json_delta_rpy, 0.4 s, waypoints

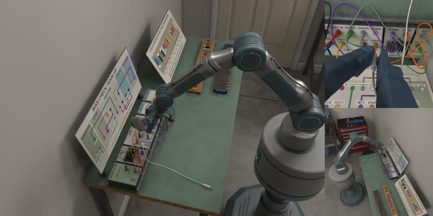R 674 163 190, 34 5 -94, 16 98 11, 10. Base. Camera 252 995 1328, 26 -63 -73, -94 -33 -5

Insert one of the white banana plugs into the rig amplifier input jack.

{"arm": {"position": {"x": 43.6, "y": -3.2, "z": -62.7}, "rotation": {"roll": 2.2, "pitch": -7.5, "yaw": -2.0}, "grip": 0.00}}
